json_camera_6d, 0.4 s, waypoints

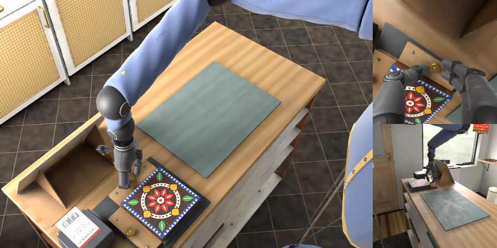R -182 170 1308, -1 62 79, 17 -77 61, 30, tips 0 -27 177, 15 25 178, -15 25 178. Base. Camera 1189, 1 -61 -79
{"arm": {"position": [-0.182, 0.170, 1.308], "rotation": [-0.985, -0.141, 0.097, 0.171, -0.774, 0.610], "gripper": 0.030, "thumb": [0.000, -0.027, 0.177], "index": [0.015, 0.025, 0.178], "middle": [-0.015, 0.025, 0.178]}, "base": [0.000, 0.000, 0.000]}

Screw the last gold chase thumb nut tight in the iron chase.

{"arm": {"position": [-0.181, 0.165, 1.303], "rotation": [-0.998, -0.059, 0.033, 0.067, -0.789, 0.611], "gripper": 0.029, "thumb": [0.000, -0.026, 0.177], "index": [0.015, 0.024, 0.177], "middle": [-0.015, 0.025, 0.178]}, "base": [0.000, 0.000, 0.000]}
